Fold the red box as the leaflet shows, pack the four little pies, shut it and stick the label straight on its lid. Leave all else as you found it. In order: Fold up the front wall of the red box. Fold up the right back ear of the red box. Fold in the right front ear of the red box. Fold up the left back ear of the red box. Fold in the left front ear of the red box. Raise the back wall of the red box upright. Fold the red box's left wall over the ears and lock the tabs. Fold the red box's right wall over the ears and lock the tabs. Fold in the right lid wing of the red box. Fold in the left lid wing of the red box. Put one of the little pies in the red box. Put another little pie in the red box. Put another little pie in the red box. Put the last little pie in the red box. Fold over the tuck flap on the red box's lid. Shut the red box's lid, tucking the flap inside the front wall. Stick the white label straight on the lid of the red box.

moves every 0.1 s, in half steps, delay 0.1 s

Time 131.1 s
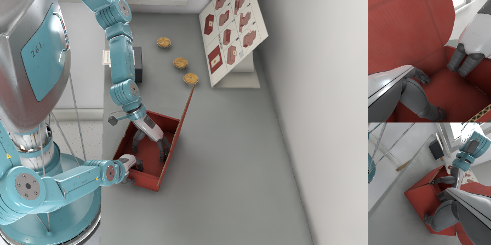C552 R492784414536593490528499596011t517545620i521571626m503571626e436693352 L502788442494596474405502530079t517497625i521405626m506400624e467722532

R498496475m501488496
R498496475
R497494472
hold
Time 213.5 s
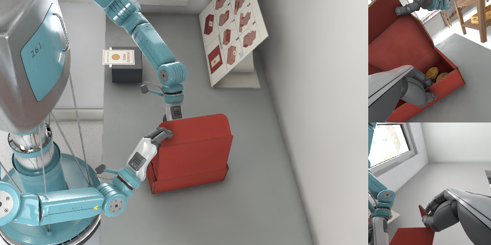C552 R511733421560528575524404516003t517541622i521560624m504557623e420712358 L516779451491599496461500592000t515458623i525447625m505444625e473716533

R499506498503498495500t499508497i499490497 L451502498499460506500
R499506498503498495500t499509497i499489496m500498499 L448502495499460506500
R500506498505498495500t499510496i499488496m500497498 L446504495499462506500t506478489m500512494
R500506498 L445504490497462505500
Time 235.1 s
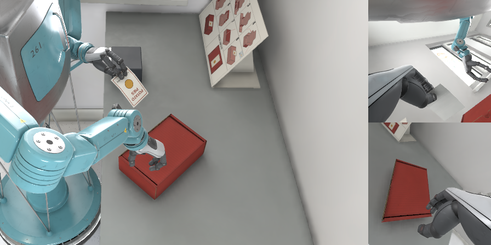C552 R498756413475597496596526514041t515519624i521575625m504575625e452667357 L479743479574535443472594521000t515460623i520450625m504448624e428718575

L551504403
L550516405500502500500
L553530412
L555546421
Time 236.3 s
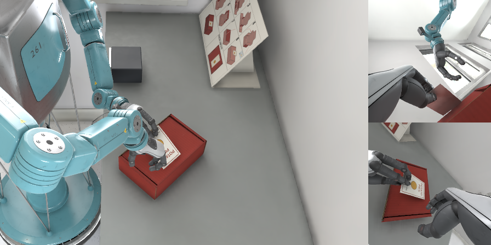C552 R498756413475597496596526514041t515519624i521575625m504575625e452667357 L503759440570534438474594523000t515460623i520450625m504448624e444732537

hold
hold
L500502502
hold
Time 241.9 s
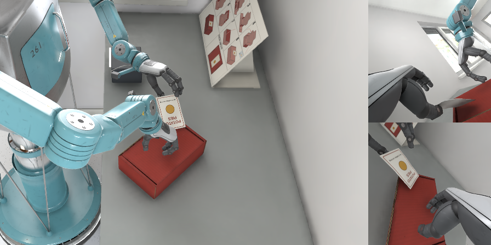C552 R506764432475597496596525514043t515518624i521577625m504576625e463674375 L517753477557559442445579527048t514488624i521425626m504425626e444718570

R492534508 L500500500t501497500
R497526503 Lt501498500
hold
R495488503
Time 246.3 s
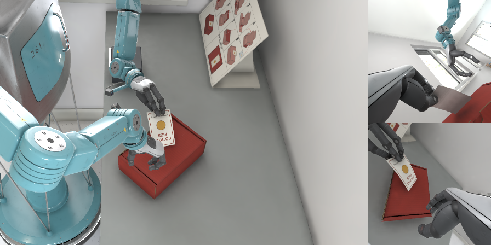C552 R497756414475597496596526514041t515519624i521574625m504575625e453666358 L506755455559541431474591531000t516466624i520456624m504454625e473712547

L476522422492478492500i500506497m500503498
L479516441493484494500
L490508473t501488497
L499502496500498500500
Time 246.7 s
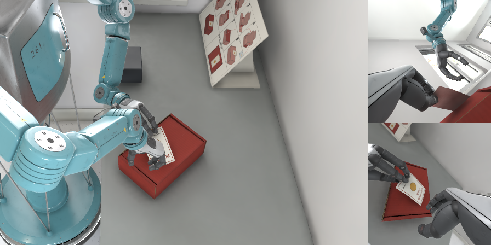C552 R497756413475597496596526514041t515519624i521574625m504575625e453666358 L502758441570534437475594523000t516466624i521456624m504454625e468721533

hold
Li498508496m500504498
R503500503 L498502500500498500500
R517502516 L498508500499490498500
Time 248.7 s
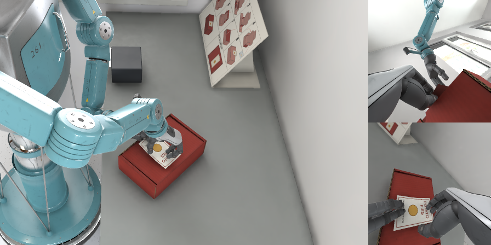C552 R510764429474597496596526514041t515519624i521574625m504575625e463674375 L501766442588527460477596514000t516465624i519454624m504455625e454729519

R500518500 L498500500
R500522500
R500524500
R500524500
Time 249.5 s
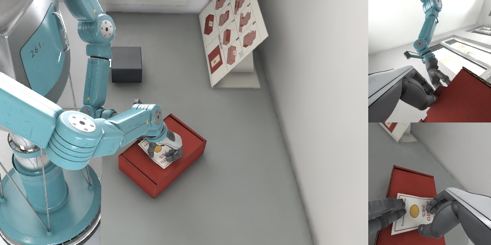C552 R511769429476597497596524514037t515519624i521570624m504572624e463678376 L501766442587526459479596517000t516465624i519455624m504454625e455729520

Ri500509502
Ri501511502m500507502 Lt501493497i501506497m501502499
Ri501512502 L502500500t500498500i500502500m500501500
Ri501513502m500508503 L502498500t500501500i500499500m500499500
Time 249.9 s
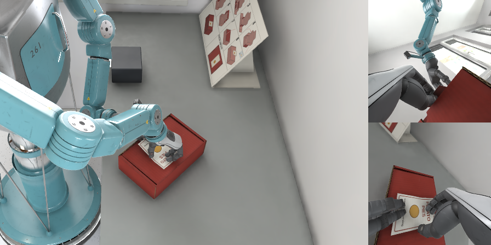C552 R511769429477597497596524514037t515519624i521569624m504572624e463678376 L501766442587526459479596517000t516466624i519455623m504454625e455729520

Ri501514502m500508503 Lt500501500i499498500m500498500
Ri501514502m500509503 L502498500t500502500i500498500m500498500
Ri501515502 L502498500t500502500i499497500m500497500
Ri501516502m500509503 L502498500t500506500i499491501m499492500
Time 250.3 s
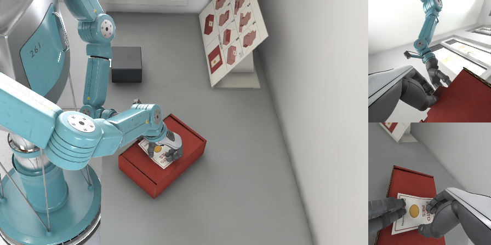C552 R511769429477597497596524514038t515519624i521570625m504572625e463678376 L501766442587526459479596517001t516468624i519453624m504452625e455729520

Ri501517501m500510502 Lt500512500i500483502m499479502
Ri501517501m500510502 L502500500t499519499i501482501m500478500
R495522497i501518501 L497502505501500502500t499523499i502483501
Ri501518501m500510503 L491504512503500505500t500523498i502488500m501491499
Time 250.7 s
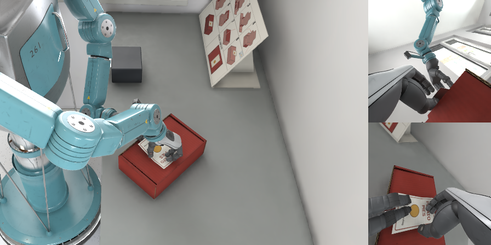C552 R511769429477597497596524514039t515519624i521572625m504574625e463678376 L501764442587526459479596517028t515476624i519435625m503431625e456728521

Ri501518501 L485508519503500505500t499522498
Ri501519501 L482512522503500505500t500520498i501497500
Ri501520501 L476514523505500505500t498520498
Rm500511503 L473514524t495521498
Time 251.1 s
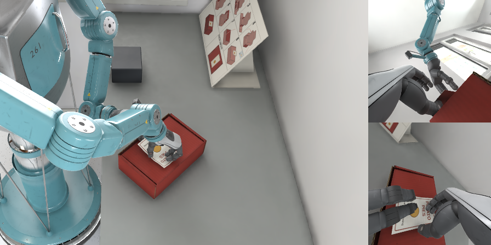C552 R511769429476597497596524514039t515519624i521572625m504574625e463678376 L501763444587528459477596517041t521482624i521426625m504425625e457728524

Ri501521501 L474516522505502505500t493521497
Ri501521500m499512503 Lt491522497
Ri501522500 Lt489523496
Ri500522500 Lt489522497
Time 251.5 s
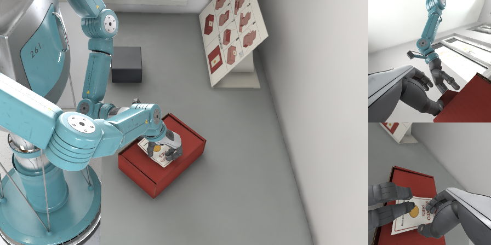C552 R511768430476597497596524514040t515519624i521573625m505574625e463678376 L500762445587528459477596517041t521482624i521426625m504425625e457728526

Ri500521500 Lt489521497
Rm499511503
Lt497516498
R499524494499500506500i501517501 Lt498516498
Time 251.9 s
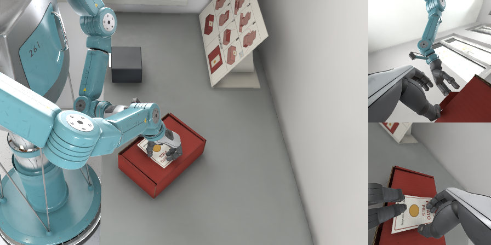C552 R510768430477597497596523514043t515519624i521577625m504576625e463678376 L497763446586530459475595518044t511485622i521426625m504425625e456728528

Rm500510503 L505514503t500516499
Ri501516501 Lt501516499
Rm500508502 Lt502516499
Ri501514500
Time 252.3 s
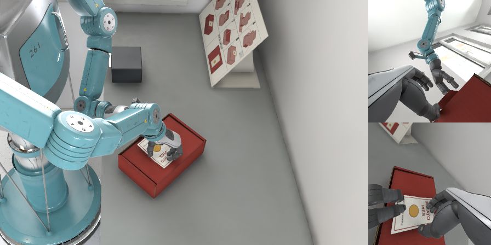C552 R511768430477597497596523515044t515518624i521578626m504577626e463677376 L497763447586530459475595519043t512484621i521426625m504425625e456728528

Lt503516500
Ri501512500m500507501
Rm500506501 Lt504517500
Ri500511500 Lt504516500
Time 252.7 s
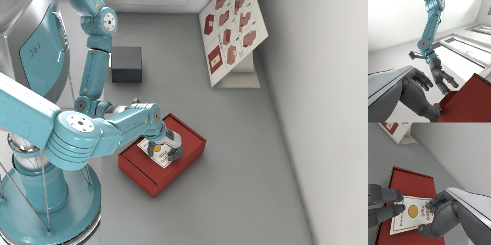C552 R511768430478597497596523514044t515518624i521579626m504577626e463677376 L497763447586530459475595519043t513483621i521426625m504425625e457728528

Ri500510500 Lt504516500
R493526494m500505501 Lt504516500
Ri500509501 Lt505516500
Ri500508501m500505501
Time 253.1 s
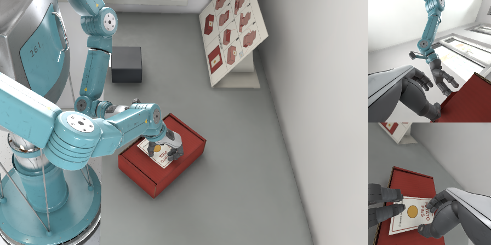C552 R511768430478597497596523514044t515518624i521578625m504577626e463678376 L497764447586530460475595519043t514483621i521426625m504425625e457728528

Rm500504501
Ri501507501 Lt505517500
hold
Ri501507501m500503501
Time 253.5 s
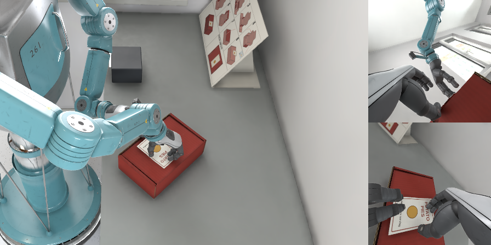C552 R511768430478597497596522514044t515518624i521577626m504577626e463678376 L497764447586530460476595519043t515483621i521426625m504425625e457728528

Ri500506501 Lt505517500
hold
Ri500506500m500502500 Lt506517500
Ri500505500
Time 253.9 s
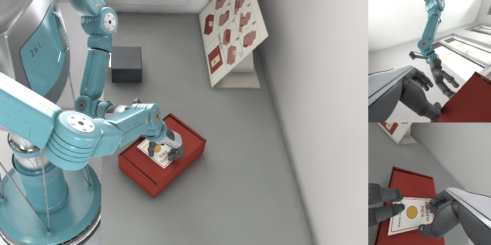C552 R511768430478597497596522514043t515518624i521577626m504576626e463678376 L497763447586530460476595519043t515483621i521426625m504425625e457728528

hold
Rm500502501
Ri500504501m500501501
hold
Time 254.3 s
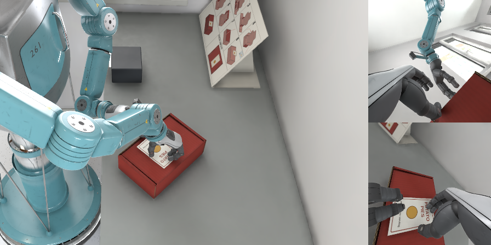C552 R512768430478597497596523514043t515518624i521577625m504576625e463678376 L498763447586530460476595519043t516483621i521426625m504425625e457728528

Ri500503501
hold
Rm500501501
Ri500503501
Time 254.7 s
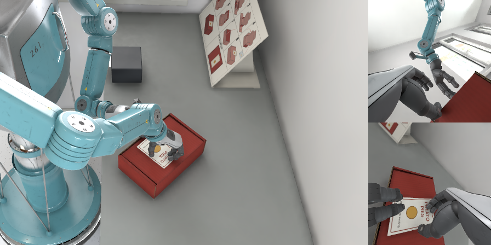C552 R512768430478597497596523514042t515518624i521576625m504576625e463678376 L498763447586530460476595519043t516483621i521426625m504425625e457728528

hold
Ri500503501
Ri500502501m500501501 Lt506517500
hold
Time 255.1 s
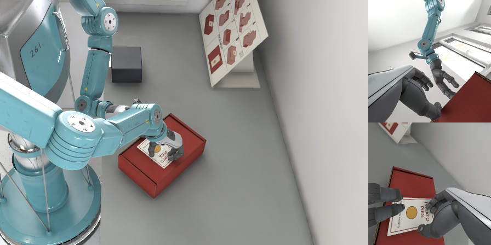C552 R512768430478597497596522514042t515518624i521576625m504575625e463678376 L498763447586530460476595519043t516483621i521426625m504425625e457728528

hold
hold
Ri500502501m500501500
hold
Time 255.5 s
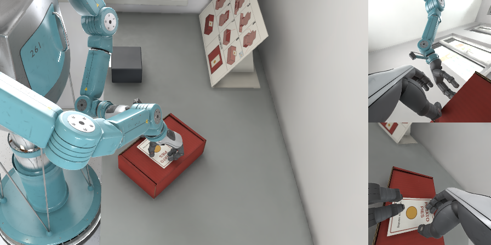C552 R512768430478597497596522514042t515518624i521576626m504575626e463678376 L498763447586530460476595519043t516483621i521426625m504425625e457728528

hold
hold
Ri500502501
Lt505517500
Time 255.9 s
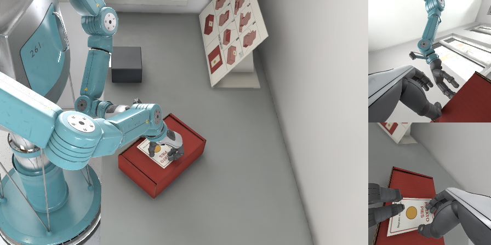C552 R512768430478597497596522514042t515518624i521575626m504575625e463678376 L498763447586530460476595519043t516483621i521426625m504425625e457728528

Ri500501500
L501508496
Rm499500500 L507496489
Rm499500500 L513484482e516492494
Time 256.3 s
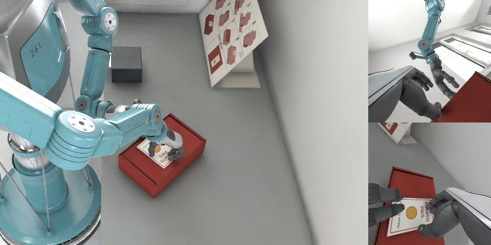C552 R512768430478597497596522514042t515518624i521575625m504575625e463678376 L498763447586531460475595519044t516484621i521426625m504425625e457728529

Ri500501501 L510478486t504513499e517490498
Rm501500500 L501480496t503509499
L493486511t500502500
L486492521t496491503
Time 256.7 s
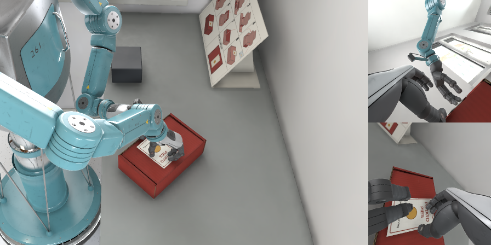C552 R512768430478597498596523514042t515518624i521575625m504575625e463678376 L499759445586531460475595519059t519499621i521426625m504425625e460726530

L484496525t496486503
L484496525t497485502
L484498525t499490501
L486498523
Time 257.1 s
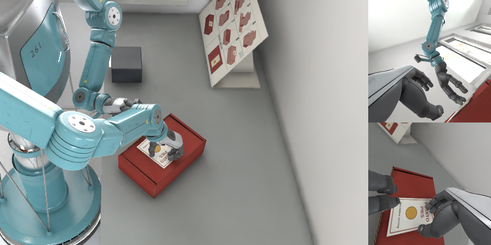C552 R512768430478597498596523514042t515518624i521575625m504575625e463678376 L495758451586531460475595519044t515485624i521426625m504425625e459726535

L491500512
hold
hold
L502500500
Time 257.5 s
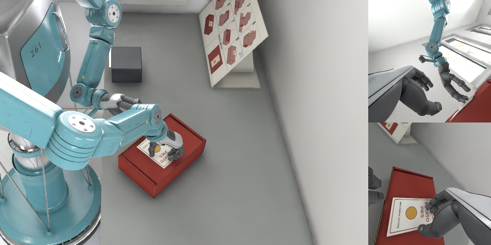C552 R512768430478597498596523514042t515518624i521575625m504575625e463678376 L493758453586531460475595519041t515482625i521426625m504425625e459726537

L502500500
Ri499501501 L506498508501500502500
L520494536504504507500
R487518493 L535486566507508512500
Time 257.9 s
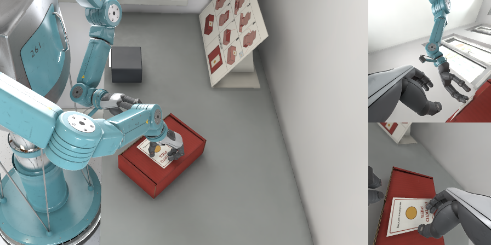C552 R512768430478597498596522515041t515518624i521575625m504575625e463678376 L494757455586532460474594520041t515482625i521426625m504425625e460724541

R487498495 L549480578509512515500e539440594
R484478498 L556474574508512516500e540430588
R476470513i500499500 L561470569508510516500
R471474526e505480503 L562470567509510515500
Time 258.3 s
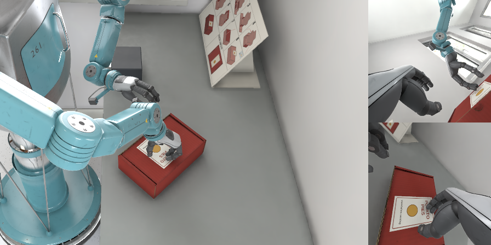C552 R510765430475597497596525514042t515518624i520576626m504575625e463675375 L504753470578544455466590528041t515482625i521426625m504425625e468711560

R468500531i501499499e505498512 L564468567509512515500
R473520526e504512516 L559472560509510515500
R482532514 L536484536
R493530504 L512494511501502502500
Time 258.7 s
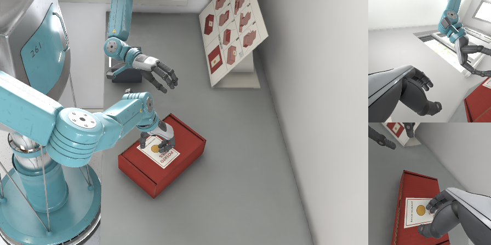C552 R504766435475597496596526514041t515518624i521575625m504575625e464676377 L516747483570554454459584536041t515482625i521426625m504425625e470697572

R499528498
R500524498
R496524499
Ri500505502
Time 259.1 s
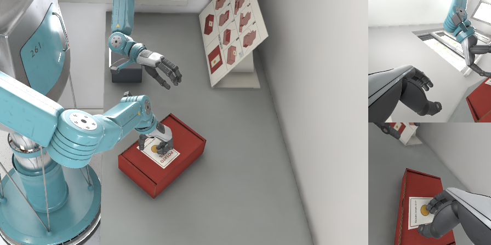C552 R504769436476597497596524514038t515518624i521570624m504572624e464678378 L517747483569555453459583537041t515482625i521426625m504425625e470697572

Ri500507502m499505502 L502502500
R491514496i500508502m499506502 L502502500
R490494498i500510502m499507502
R487474501i501510502m500506502
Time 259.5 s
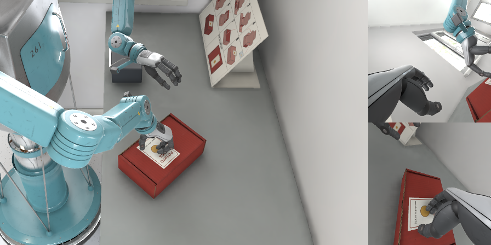C552 R504769436476597497596524514039t515519624i521571625m504573624e464678377 L517747483569555453459583537041t515482625i521426625m504425625e470697572

R480466514
R471474526i500499500m500499500e507482506
R468498529i500496499m500497499
R473520524i500496499
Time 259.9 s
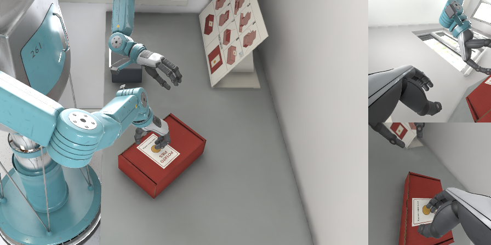C552 R499764439475597496596525514044t515519624i521578626m504577626e464675378 L517747483569555453459583537041t515482625i521426625m504425625e470697572

R482528514
R493530504i500499500
R500528500
R500526500
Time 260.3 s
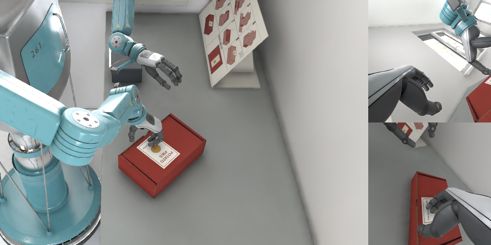C552 R496769442475597496596525514041t515518624i521574625m504575625e464679380 L517747483569555453459583537041t515482625i521426625m504425625e470697572

R496524499
Ri500505501m500503501
Ri500507502m500504502
Ri501508502m500506502
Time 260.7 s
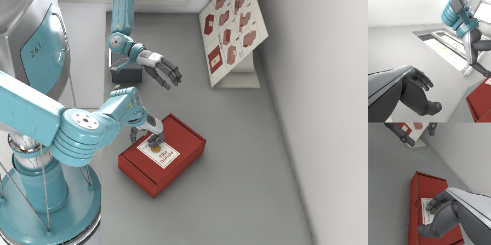C552 R497770442477597497596524514037t515518624i521570624m504571624e464680380 L517747483569555453459584537041t515482625i521426625m504425625e470697572

Ri501509502
Ri501510503m501507503
Ri501511503m501508503
Ri501512502 L504502499
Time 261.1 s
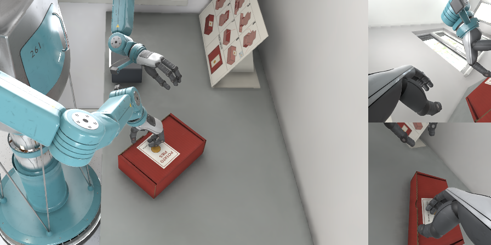C552 R497769442477597497596523514037t515519624i521570625m504572624e464680380 L517747483569555453459584537041t515482625i521426625m504425625e470697572

Ri501513502m500508503
Ri501514501m500509502
Ri501515501
Ri501516501
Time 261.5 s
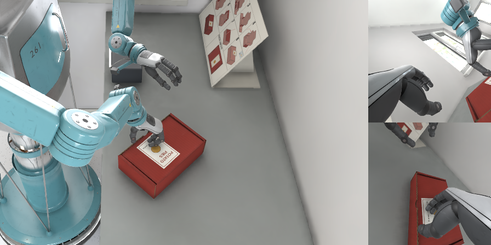C552 R497769442477597497596523514038t515519624i521570625m504573625e464680380 L517747483569555453459584537041t515482625i521426625m504425625e470697572

Rt500501500m500509503
R490500491t500495500i502522501m500515503
R482464481t500491500i502529499m500522502e498468477
R473442460t500491500i501525498m500520500e489450454
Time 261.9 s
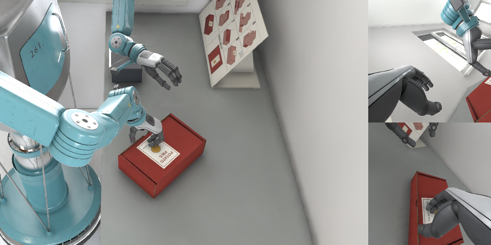C552 R495768441476597496596524514051t515516624i522584626m504582627e464678377 L517747483569555453459583537041t515482625i521426625m504425625e470697572

R458436444i499501500m500504499e475448434
R445450429i499489501m500493499e461456423
R443458424i499487501m500490499
R444462424i500492500
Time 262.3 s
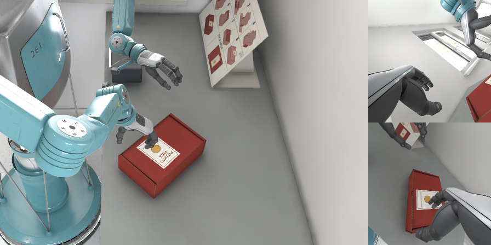C552 R486756429475597496596525514065t515509624i521590625m504589626e456668362 L517747483569555453459584537041t515482625i521426625m504425625e470697572

R443464424
R456474444
R480488474
R497498495
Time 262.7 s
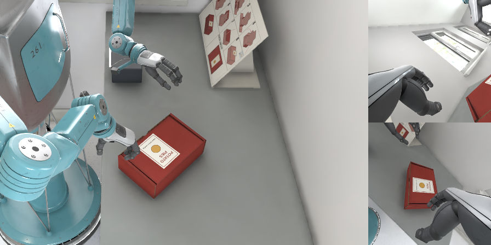C552 R476750416475597497596525514061t515509624i522585625m504585625e446664351 L517747483569555453459584537041t515482625i521426625m504425625e470697572

hold
hold
hold
hold
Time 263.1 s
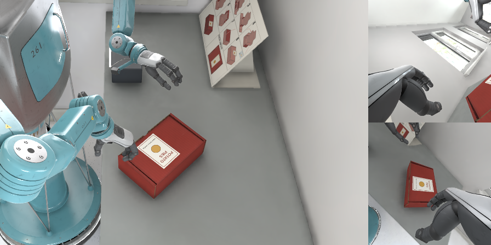C552 R476749416475597496596526514061t515509624i522585625m504585625e446664351 L517747483569555453459583537041t515482625i521426625m504425625e470697572

hold
hold
hold
hold
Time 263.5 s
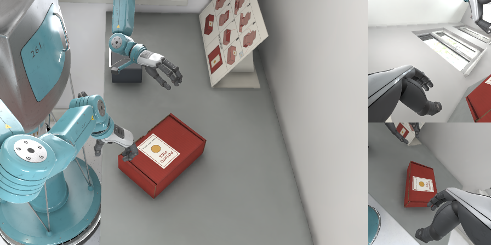C552 R476750416475597496596526514061t515509624i522585625m504585625e446664351 L517747483569555453459583537041t515482625i521426625m504425625e470697572

hold
hold
hold
hold
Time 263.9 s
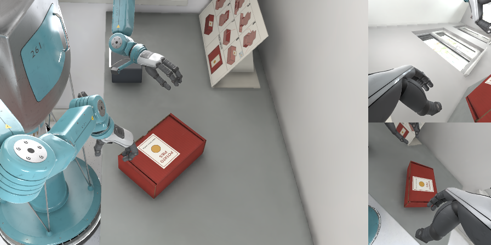C552 R476750416475597496596526514061t515509624i522585625m504585625e446664351 L517747483569555453459583537041t515482625i521426625m504425625e470697572

hold
hold
hold
hold
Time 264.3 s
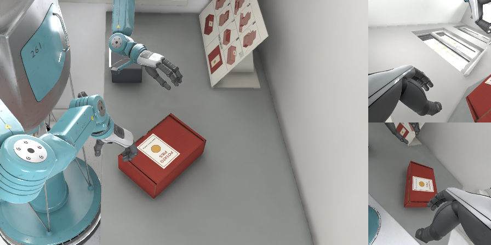C552 R476750416474597496596526514061t515509624i522585625m504585625e446664351 L517747483569555453459583537041t515482625i521426625m504425625e470697572

done
